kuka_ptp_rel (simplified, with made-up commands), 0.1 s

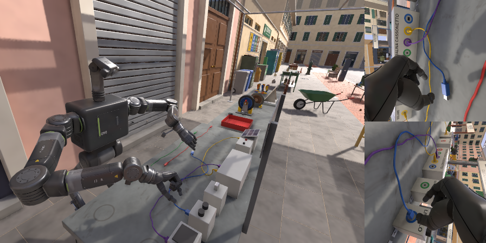R joints 79 42 -78 96 71 -36 -51, 610 -95 99, 74 1 -67, -1 100 0, 16, tips 15 25 124, 15 69 125, 7 44 74, -10 41 66, -21 39 60. L joints 64 73 -69 132 33 -75 23, 443 339 65, 23 55 -80, -89 45 5, 19, tips 15 -23 124, 15 -71 125, 6 -43 74, -10 -40 66, -22 -39 60. Torso joints 270. Base. Camera 894 -563 653, -47 80 -38, 85 53 5

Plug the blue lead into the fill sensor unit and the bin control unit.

R: GRIP(16.5)
L: PTP_REL {A1 0.03, A2 -3.18, A3 -0.29, A4 -0.93, A5 -2.16, A6 -6.20, A7 3.34}
